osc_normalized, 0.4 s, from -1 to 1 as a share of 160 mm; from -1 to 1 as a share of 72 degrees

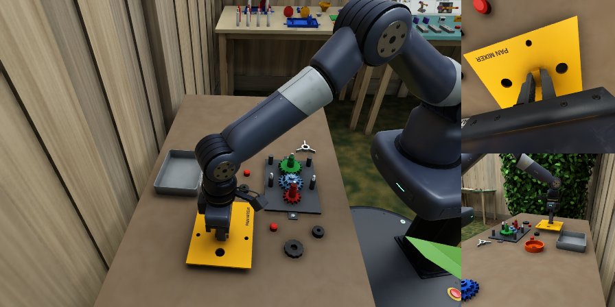R 640 142 38, 0 0 -100, 24 97 0, 13. Base. Camera 671 557 617, -10 -76 -64, -99 14 -2

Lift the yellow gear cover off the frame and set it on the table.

[-0.001, -0.003, -0.112, 0.000, 0.000, 0.000, 1.00, 0.000, 0.000, 0.000]
